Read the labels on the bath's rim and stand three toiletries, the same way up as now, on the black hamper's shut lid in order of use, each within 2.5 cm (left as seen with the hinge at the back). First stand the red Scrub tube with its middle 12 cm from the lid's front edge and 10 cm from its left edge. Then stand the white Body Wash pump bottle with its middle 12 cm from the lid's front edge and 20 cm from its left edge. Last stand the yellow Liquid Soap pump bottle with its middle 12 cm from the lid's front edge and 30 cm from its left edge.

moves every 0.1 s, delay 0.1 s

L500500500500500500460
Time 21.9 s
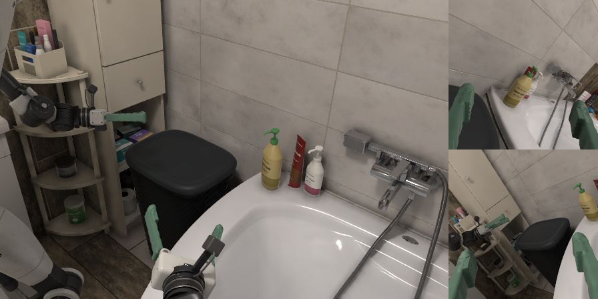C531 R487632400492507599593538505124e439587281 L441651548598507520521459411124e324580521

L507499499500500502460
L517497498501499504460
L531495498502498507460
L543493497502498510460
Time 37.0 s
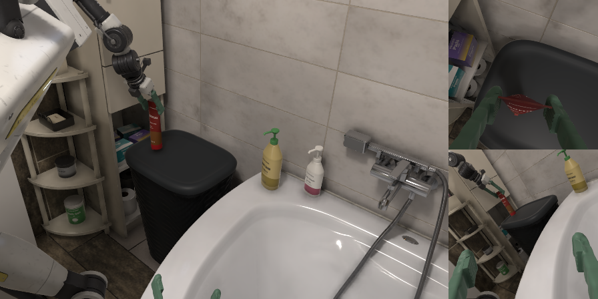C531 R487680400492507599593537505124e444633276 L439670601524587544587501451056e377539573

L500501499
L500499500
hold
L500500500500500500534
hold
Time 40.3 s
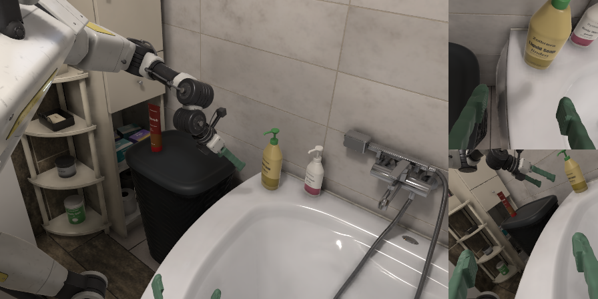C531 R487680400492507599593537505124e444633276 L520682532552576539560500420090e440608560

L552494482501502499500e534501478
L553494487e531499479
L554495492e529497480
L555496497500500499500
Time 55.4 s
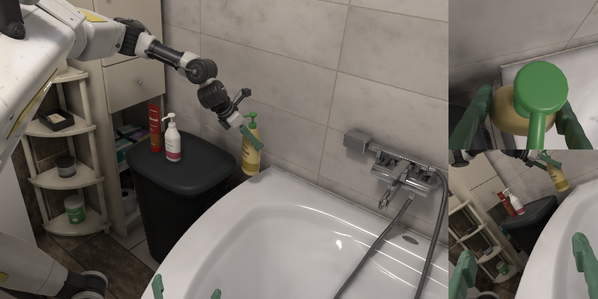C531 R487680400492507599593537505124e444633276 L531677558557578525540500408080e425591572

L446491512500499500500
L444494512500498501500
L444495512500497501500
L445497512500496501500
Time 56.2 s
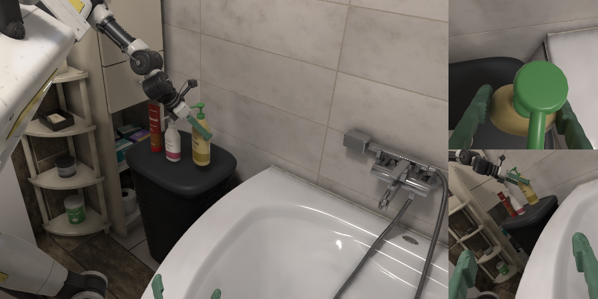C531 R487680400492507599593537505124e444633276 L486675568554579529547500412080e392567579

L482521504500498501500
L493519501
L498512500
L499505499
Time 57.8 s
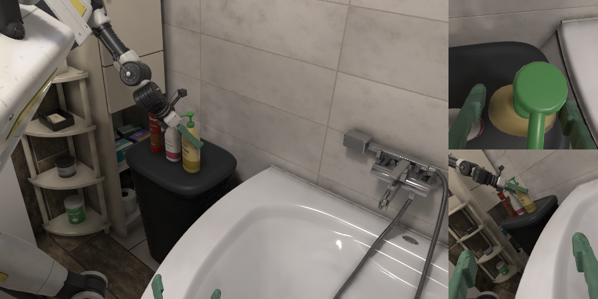C531 R487680400492507599593537505124e444633276 L479684569553579531549500413098e392567579

hold
L500497500
L499487499
L500475500
L502463501500500499500
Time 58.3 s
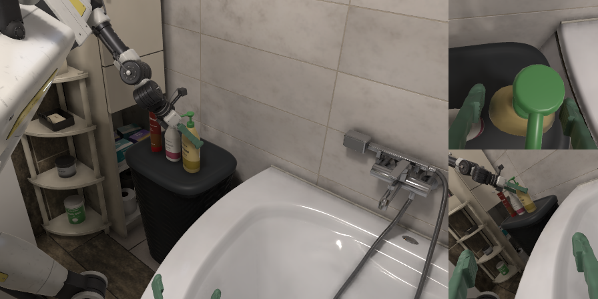C531 R487680400492507599593537505124e444633276 L479682569553579531549501413099e391566579

L506455503
L509450505501500498500
L512448506501499498500
L514447508501499498500
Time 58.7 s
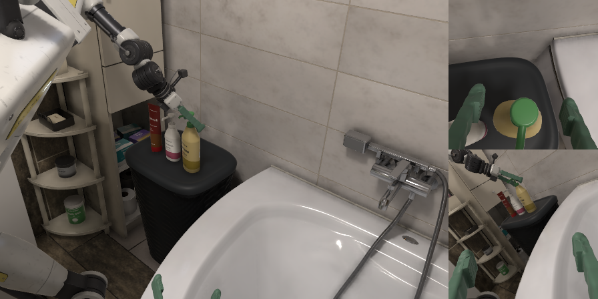C531 R487680400492507599593537505124e444633276 L482661571555577531549500413099e384553577

L515451508501499498500e490491497
L514458508
L512466507501500499500
L508476505501500499500
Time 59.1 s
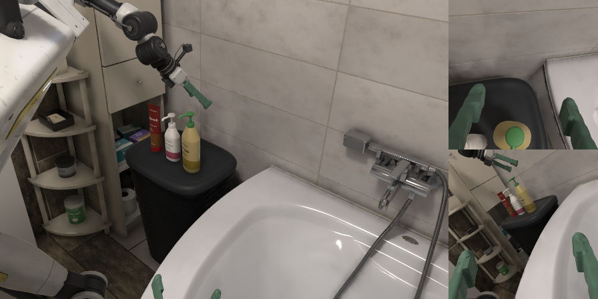C531 R487680400492507599593537505124e444633276 L487643573557576533550500413099e381550576

L505485503
L503494501
hold
L500501500
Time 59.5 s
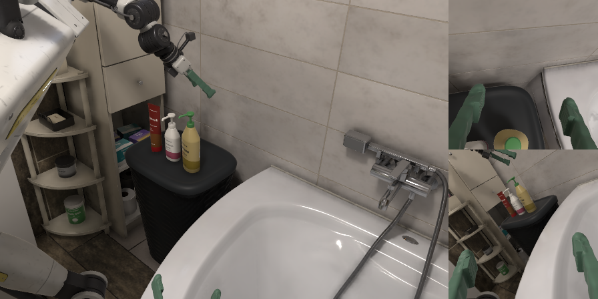C531 R487680400492507599593537505124e444633276 L489636575557575533550500413099e380549576

hold
hold
hold
hold
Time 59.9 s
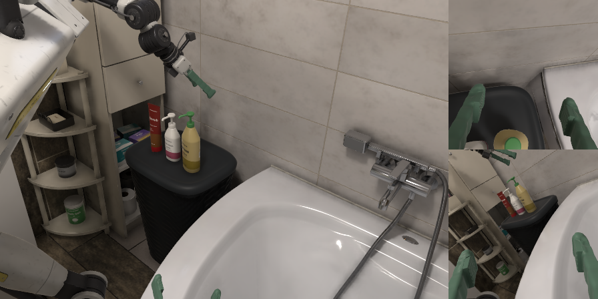C531 R487680400492507599593537505124e444633276 L489636575557575533550500413099e380549576

hold
hold
hold
hold
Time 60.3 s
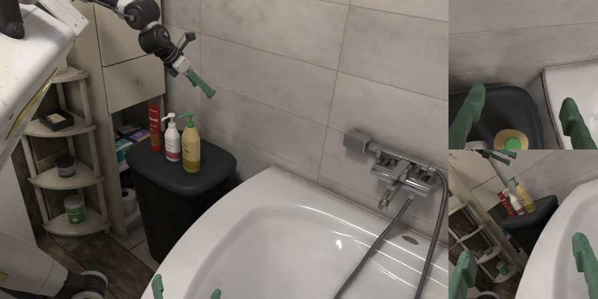C531 R487680400492507599593537505124e444633276 L489636575557575533550500413099e380549576

done
